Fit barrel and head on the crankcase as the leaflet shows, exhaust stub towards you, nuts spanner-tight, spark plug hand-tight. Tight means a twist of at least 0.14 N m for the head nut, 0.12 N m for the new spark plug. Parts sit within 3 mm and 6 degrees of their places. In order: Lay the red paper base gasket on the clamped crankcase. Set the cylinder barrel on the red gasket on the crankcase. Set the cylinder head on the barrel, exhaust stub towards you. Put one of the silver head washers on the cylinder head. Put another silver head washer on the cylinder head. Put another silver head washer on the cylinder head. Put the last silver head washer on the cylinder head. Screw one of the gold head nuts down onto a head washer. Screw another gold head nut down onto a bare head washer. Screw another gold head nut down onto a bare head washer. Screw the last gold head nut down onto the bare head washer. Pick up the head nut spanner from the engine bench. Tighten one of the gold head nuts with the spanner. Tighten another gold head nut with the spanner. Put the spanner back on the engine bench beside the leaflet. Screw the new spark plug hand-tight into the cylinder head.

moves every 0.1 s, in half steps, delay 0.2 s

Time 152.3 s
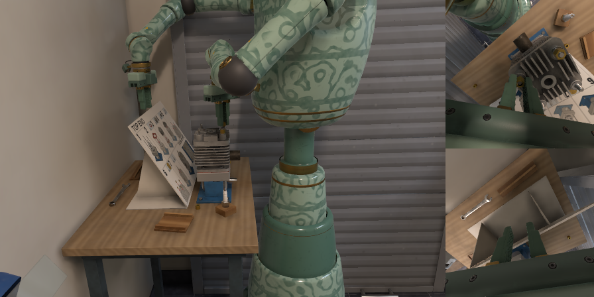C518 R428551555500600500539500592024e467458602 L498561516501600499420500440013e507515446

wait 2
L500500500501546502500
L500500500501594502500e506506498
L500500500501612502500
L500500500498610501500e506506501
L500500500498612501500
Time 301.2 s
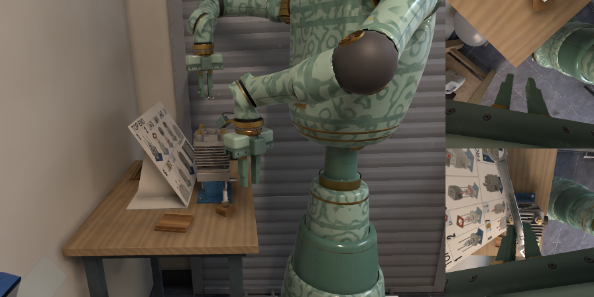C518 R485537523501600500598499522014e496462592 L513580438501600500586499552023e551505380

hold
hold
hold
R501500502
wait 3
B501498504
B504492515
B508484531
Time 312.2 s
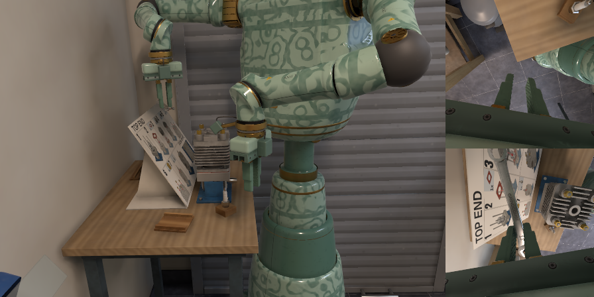C518 R454541504501600500596499527014e437468571 L514580432501600501557499582023e573505395

R468500513500576500500e505500519
R468500513500574500500e506504521
R470498513500576502500
R469498511500576502500
R469498511500576500500
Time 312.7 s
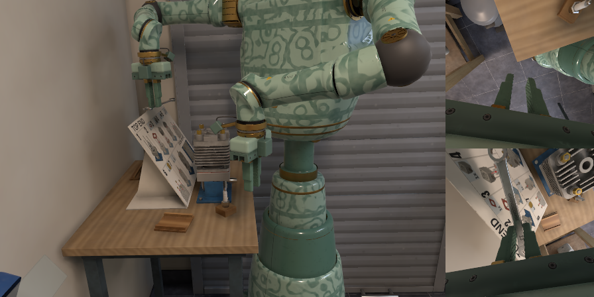C518 R446541507500600500590500457014e438470577 L514580432501600501557499582023e573505395

R470500513500576500500
R470500513500574500500
R468498513500576500500
R470498513500576500500
R469498511500576502500
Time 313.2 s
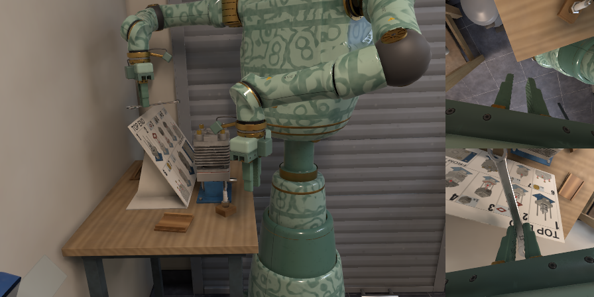C518 R437541510500600500540500408014e440472581 L514580433501600501557499582023e573505395

R467498511500576502500
R470500513500576500500e504502510
R470498513500576500500e503500508
R470498513500576500500e503502506
R470500513500574500500e500500502
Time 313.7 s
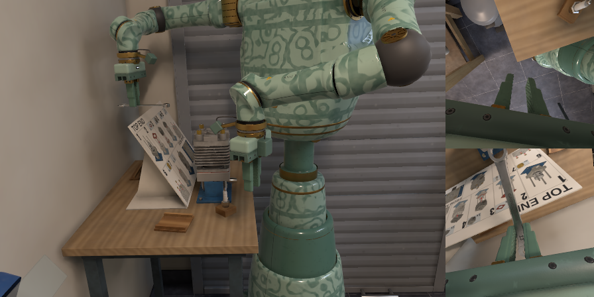C518 R428541513500600500469500405014e441474584 L514580432501600501557499582023e573505395

R467500511500576500500
R469498511500576500500
R470496513500574500500
R470498513500572502500
R473500510500566502500
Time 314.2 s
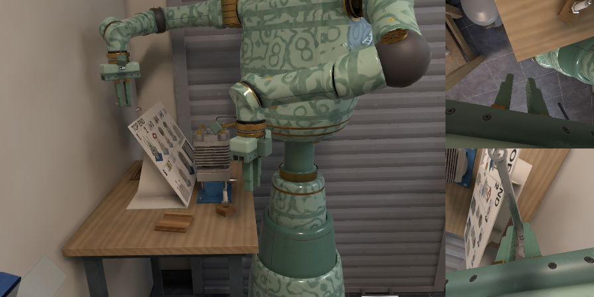C518 R420541517501600500414501448014e441474585 L514580432501600500557499582023e573506395

R479498507500552500500
R485498507500538500500
R491498506500528500500
R492498503500520500500
R496500503500512500500
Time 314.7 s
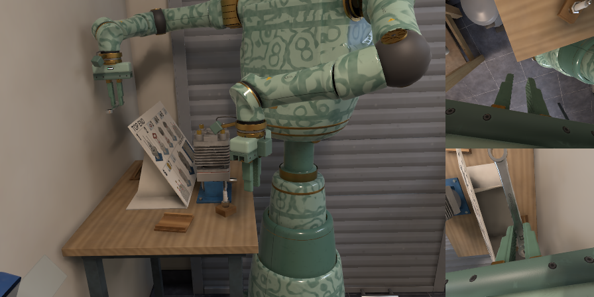C518 R413541519500600500400500496014e441476585 L514580432501600501557499582023e573506395

hold
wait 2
R500498500
hold
Re500486500
R502498500e497470496
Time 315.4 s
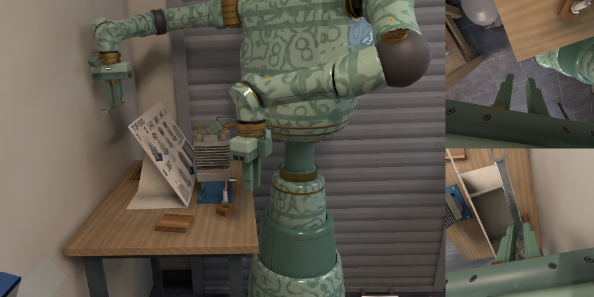C518 R412541519500600500400500503014e441476585 L514580433501600501557499582023e573506395

Re497466496
Re497470494
R500498498498500500500e497468494
Re499466492 Le500498500
Re501464492
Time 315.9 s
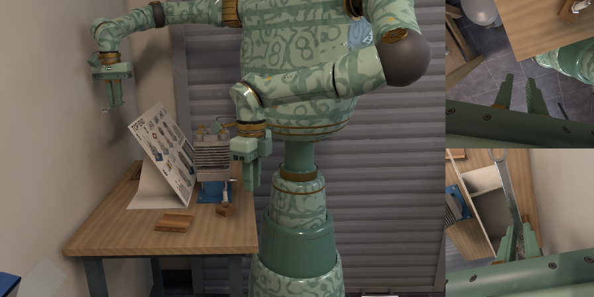C518 R413541519500600500400500503013e441470584 L514580432501600501557499582023e573505395

Re500462490
Re500462486
hold
hold
hold
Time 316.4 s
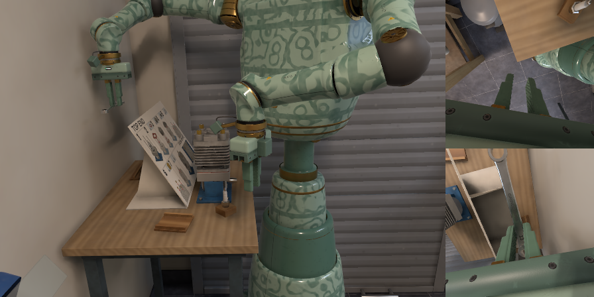C518 R413541519500600500400500503013e440460581 L514580432501600501557499582023e572505395

R500522502
R500550500e493536495
R500576500e490556491 Le502502500
R500592500500500500500e492558485
R500600502
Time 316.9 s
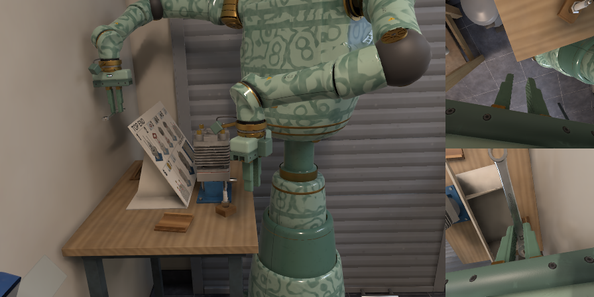C518 R413549519501600500400501503014e440463580 L514580432501600500557499582023e572505395

R500604500500498502500
R500604500
R500602500
R500598500
R500594500
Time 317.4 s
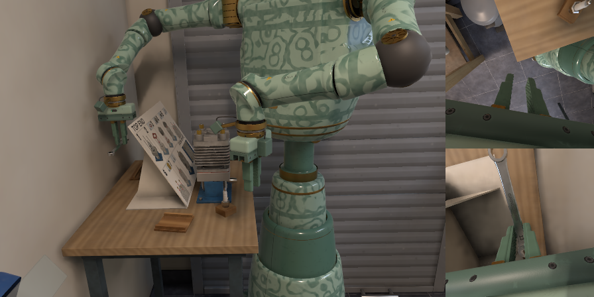C518 R412576519501600501400501502014e437477573 L514580432501600500557499582023e573506395

R498592498
R498588498
R500578500
R500568500
R500556500
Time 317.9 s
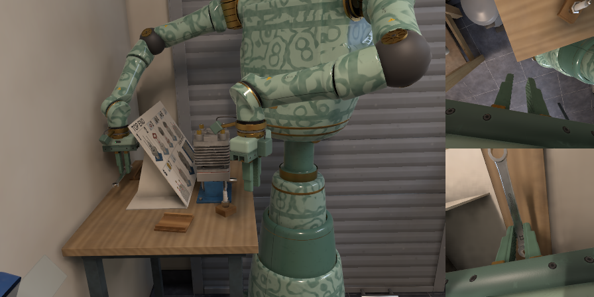C518 R412602519501600501400501502013e438493563 L514580432501600500557499582023e573506395

R500542498
R500524498
R500508500
hold
hold
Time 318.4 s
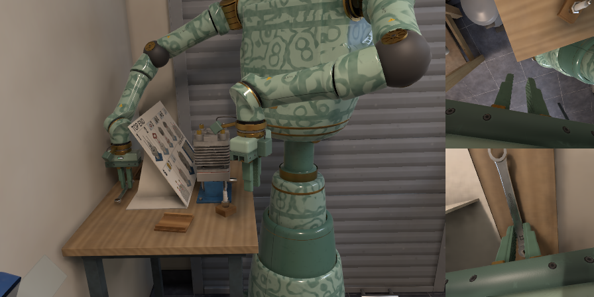C518 R412613519500600500400500503013e442504556 L514580432501600501557499582023e573506395

hold
hold
R500496500
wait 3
R500500500
R500504498
R502508498
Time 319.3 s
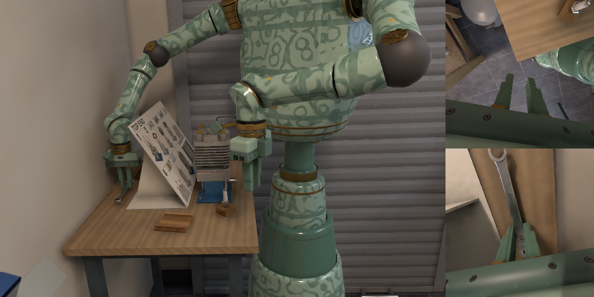C518 R412613519500600500400500502013e442504556 L514580432501600501557499582023e573506395

R502508500
R502506500
R500506498498500498500
R500506498
hold
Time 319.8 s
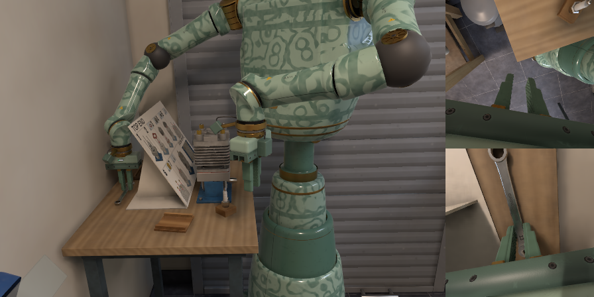C518 R412615518500600500400500502013e442505555 L514580432501600501557499582023e573506395

hold
hold
R502500500500500500516 L496502511500486500500
R502496500 L492504524500470500503
R500480502 L486508537500454500500
R498458502 L481510546500440500500
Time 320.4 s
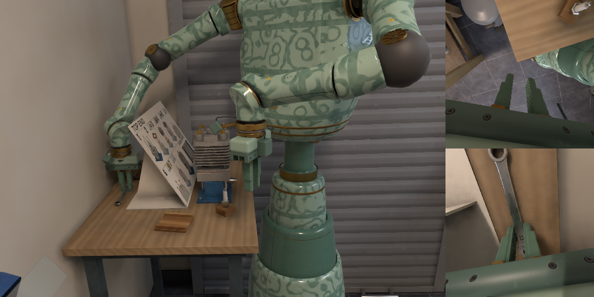C518 R412616518501600499400501502019e443507555 L514580433501600501554499584023e572506395

R500436500e480444524 L480512554500432500500
R502420500 L479512558500426500503
R504408501 L477512558500424500500
R504400501502500500500 L477512558500424500500
R502396502 L477512558500424500500
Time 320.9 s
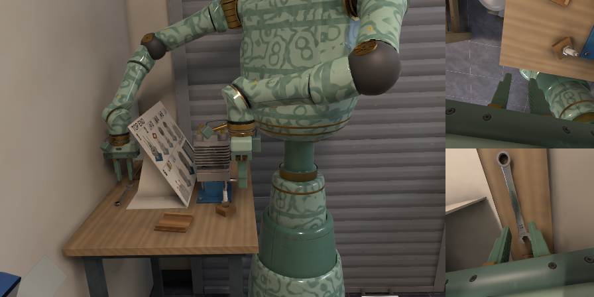C518 R412603518501600499400501502029e439495560 L509583446501600501501499600029e563510402

R502396502 L477512558500424500503
R502392500 L477512558498422500500
R502390500 L477512558498424500500
R502390500e505442530 L479514558500426500500
R502388500e506446527 L480518552500430502500
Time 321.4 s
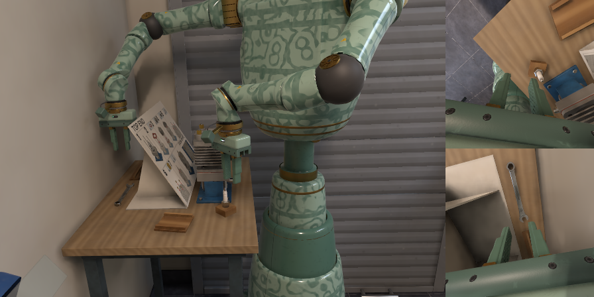C518 R412576518500600500400500502029e437478572 L502586461501600500435501576032e552515412

R502390502 L486528537500450502500
R503396504 L491536522500472500503
R506418509 L497526509
R510444515 L500508502500498502500
R508470511
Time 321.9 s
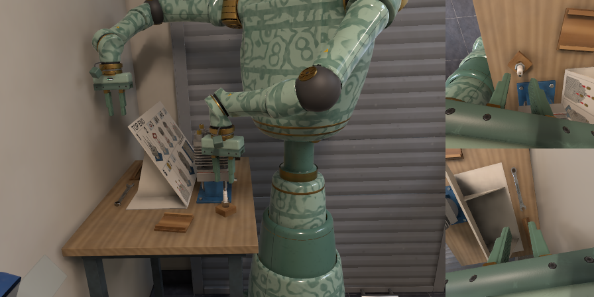C518 R413547519500600500400500502029e440466581 L498593473501600500406501534035e546521423

hold
R500498500
hold
hold
hold
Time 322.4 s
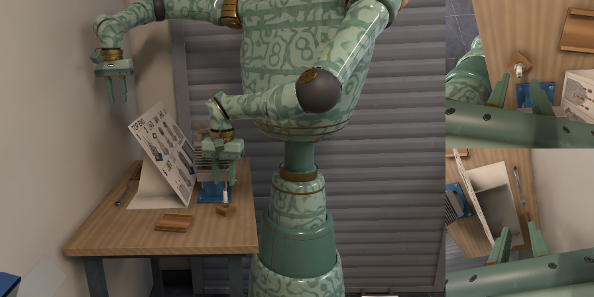C518 R414539521500600500400500502029e442464585 L497594473501600500406501533035e547522424

L502520500
L502540498500498500500
L502548500
L502546500
L500540500
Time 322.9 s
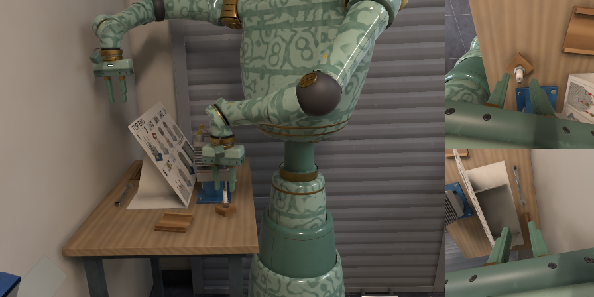C518 R414539521501600500400501502029e441464585 L498600473501600500405501532035e548524425

L500534500
L500526500
L502522500
hold
L500502500
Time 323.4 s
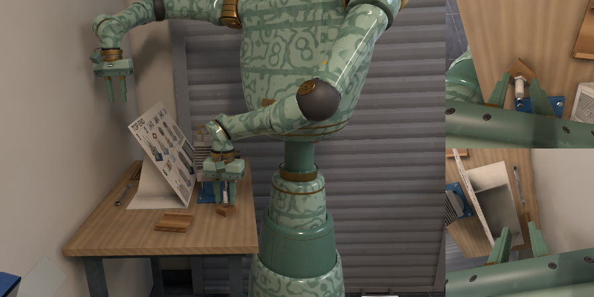C518 R414539521501600500400501502029e441464585 L498610473501600500405501532035e549528430

hold
L500500500500500500482
hold
hold
hold
hold
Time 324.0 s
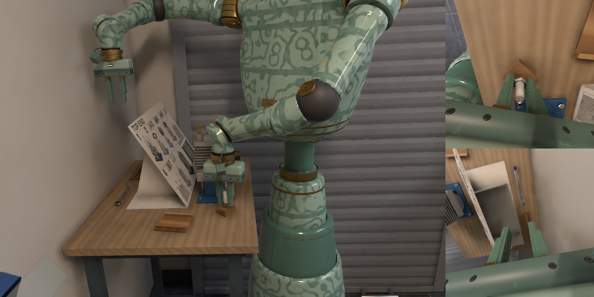C518 R414539521501600500400501502029e441464585 L498611473501600500405501532020e549528430

hold
L500484500
L500468502
L500452502500496500500
L499436504500492500500
L490420516500476500500
L486410529500456498500
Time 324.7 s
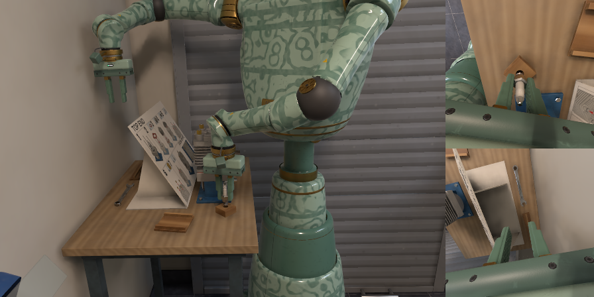C518 R414539521501600500400501502029e441464585 L498605473500600500405500531020e549526428

L482398539500442498500
L477392544500436498500
L477388546500432500500
L477388548500430500500
L479394556502428498500
